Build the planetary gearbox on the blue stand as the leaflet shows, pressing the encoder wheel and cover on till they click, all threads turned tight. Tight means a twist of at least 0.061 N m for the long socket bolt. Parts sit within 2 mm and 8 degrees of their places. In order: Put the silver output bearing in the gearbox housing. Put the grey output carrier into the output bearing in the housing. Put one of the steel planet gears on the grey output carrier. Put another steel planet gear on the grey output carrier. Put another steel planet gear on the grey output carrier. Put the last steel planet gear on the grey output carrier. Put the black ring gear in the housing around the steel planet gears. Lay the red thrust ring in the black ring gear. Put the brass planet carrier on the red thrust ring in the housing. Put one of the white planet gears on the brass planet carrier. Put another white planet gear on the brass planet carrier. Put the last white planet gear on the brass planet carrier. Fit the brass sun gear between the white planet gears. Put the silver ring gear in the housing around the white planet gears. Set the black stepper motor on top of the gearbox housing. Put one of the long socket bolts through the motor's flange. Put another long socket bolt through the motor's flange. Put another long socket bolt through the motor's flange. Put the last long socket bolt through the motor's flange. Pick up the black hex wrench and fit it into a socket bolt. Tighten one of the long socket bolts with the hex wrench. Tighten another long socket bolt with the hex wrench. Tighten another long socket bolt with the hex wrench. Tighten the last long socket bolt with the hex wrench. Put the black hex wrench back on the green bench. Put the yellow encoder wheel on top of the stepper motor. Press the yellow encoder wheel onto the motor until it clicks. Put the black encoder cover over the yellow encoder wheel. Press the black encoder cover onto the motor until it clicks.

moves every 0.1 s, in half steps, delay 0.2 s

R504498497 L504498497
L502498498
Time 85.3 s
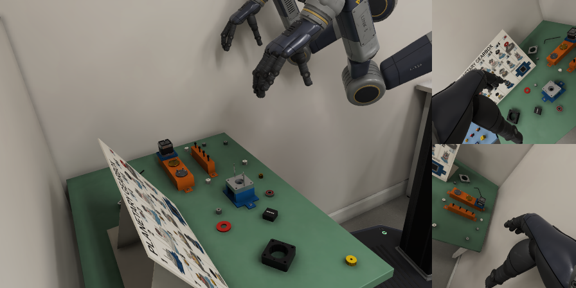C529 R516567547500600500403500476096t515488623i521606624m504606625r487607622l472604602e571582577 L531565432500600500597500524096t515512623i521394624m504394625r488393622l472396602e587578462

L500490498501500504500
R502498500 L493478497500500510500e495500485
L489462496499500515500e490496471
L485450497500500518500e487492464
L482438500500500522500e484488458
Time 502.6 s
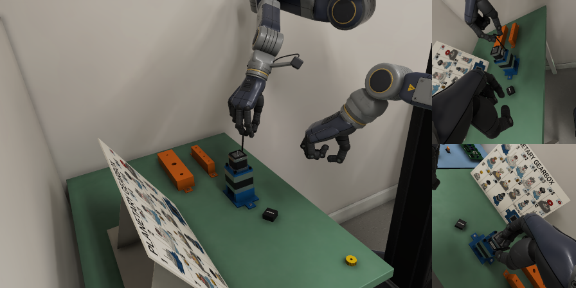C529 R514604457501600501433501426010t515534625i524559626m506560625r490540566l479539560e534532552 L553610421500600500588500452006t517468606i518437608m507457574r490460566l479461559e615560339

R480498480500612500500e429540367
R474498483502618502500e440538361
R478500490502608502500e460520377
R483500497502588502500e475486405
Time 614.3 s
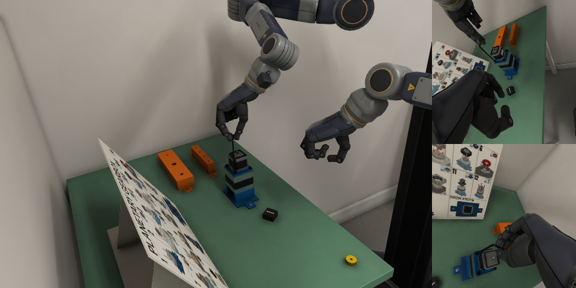C529 R502602449496600495402497519000t514539624i524553625m506555625r489543557l478541552e517530520 L553610421500600500588500452006t517468606i518437608m507457574r490460566l479461559e615560339

R502498502
hold
R502500502
hold
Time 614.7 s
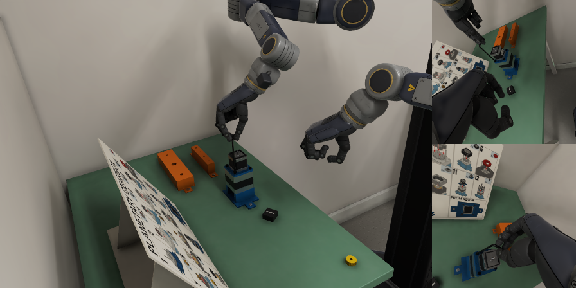C529 R502602449496600495402497519000t514539624i524553625m506555625r489543557l478541552e517530520 L553610420500600500588500452006t517468606i518437608m507457574r490460566l479461559e615560339

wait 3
Rt500505498i499497499m500498499
Rt500502500i500499500m500499500
Rt500499500i500501500m500501500
Rt500498500i500502500m500502500
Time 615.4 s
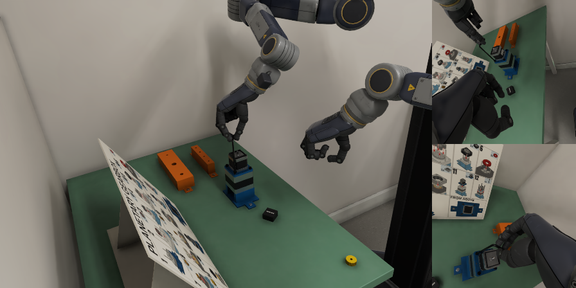C529 R502602449496600495402497519001t514539624i524553625m506555625r489543557l478541552e517530520 L553610420500600500588500452006t517468606i518437608m507457574r490460566l479461559e615560339

Rt500497500i500504500m500504500
hold
Rt501498500i500503500m500502500r500500502l500499502
Ri500502500
R502500502502500500500r501497504l501498503
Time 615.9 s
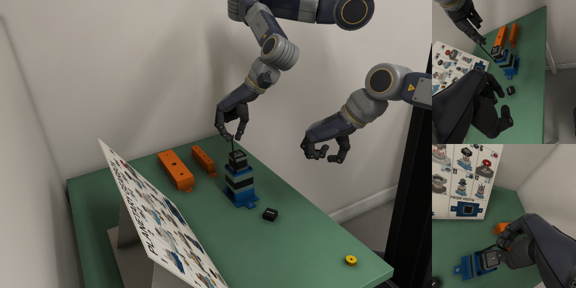C529 R502602449496600495402497519008t514535625i524558625m506559625r489543557l478541552e517530520 L553610420500600500588500452006t517468606i518437608m507457574r490460566l479461559e615560339

R500500502506502497500r500499503l501498503
R500502500509510494500l501499503e495492474
R500500500505530495500r500500502l501499503
R500498502502550498500r500500502l500500502
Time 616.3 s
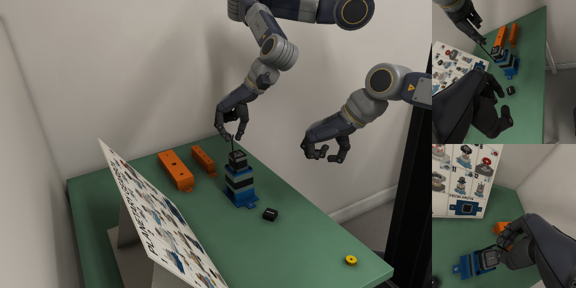C529 R502603449498600498402499520009t515535624i524559625m506559625r490541561l479539556e517530519 L553610420500600500588500452006t517468606i518437608m507457574r490460566l479461559e615560339

R502500502500560500500r500500502l500500502
R504500501500554500500r500500502e494508450
R504496501500508500500
R502490502500454500500e508470529
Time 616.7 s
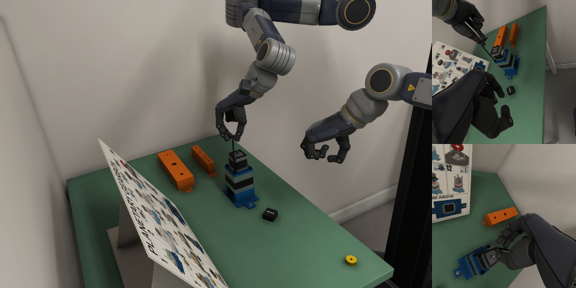C529 R502603449500600500416500554009t515535624i524559625m506559625r490541564l478539559e515533510 L553610420500600500588500452006t517468606i518437608m507457574r490460566l479461559e615560339

R505484503500414500500r500499501e516460570
R507480503500392500500e527460597
R507484503500390500500e536472609
R507492503500394500500e542496608
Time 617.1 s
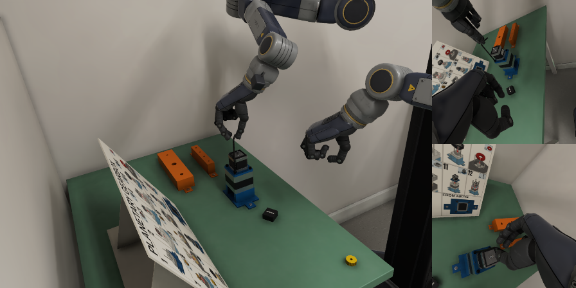C529 R502601449500600500402500517010t515534624i524559625m506559625r490540565l479539559e517527515 L553610420500600500588500452006t517468606i518437608m507457574r490460566l479461559e615560339

R506496501500404500500e540526602
R504496501498416500500
R504498501498422500500
R504498501498426500500
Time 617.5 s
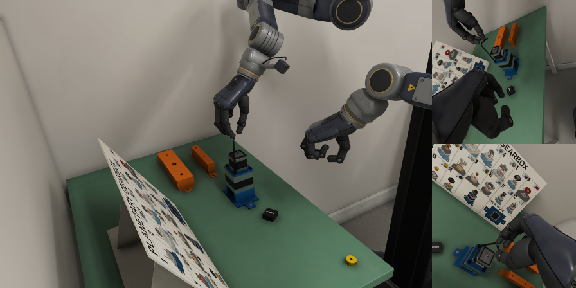C529 R503599449500600501416501446009t515534624i524559625m506559625r490540566l479539559e525525537 L553610421500600500588500452006t517468606i518437608m507457574r490460566l479461559e615560339

R502498502498434500500
R500498502498438500500
R500498502498438500500
R500498502498434500500e494562503
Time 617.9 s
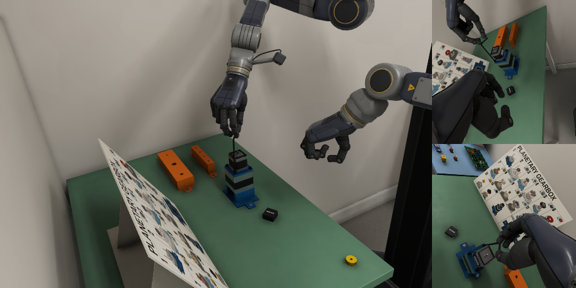C529 R504599450500600501455501411009t515534624i524559625m506559625r490540566l479539559e530525546 L553610420500600500588500452006t517468606i518437608m507457574r490460566l479461559e615559339

R503498504500430500500
R503498504500426500500
R503500504500414500500e471552457
R501500504502398500500
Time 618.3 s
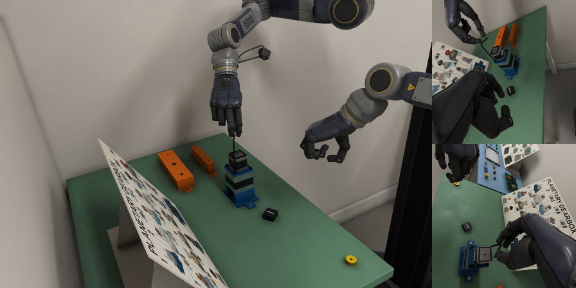C529 R503599450500600500503500400009t515534624i524559625m506559625r490540566l479539559e530536547 L552610421500600500588500452006t517468606i518437608m507457574r490460566l479461559e615559339

R500500502502386502500e451520408
R500500502500382500500e453502395
R500498502500394500500
R500498502502412502500e472490410
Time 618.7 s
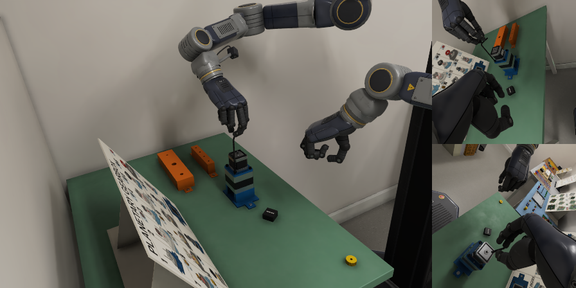C529 R503599451500600500572500431010t515534624i524559625m506559625r490540566l479539559e522545535 L552610420500600500588500452006t517468606i518437608m507457574r490460566l479461559e615559339

R500498502502444502500
R500498502502476502500
hold
hold
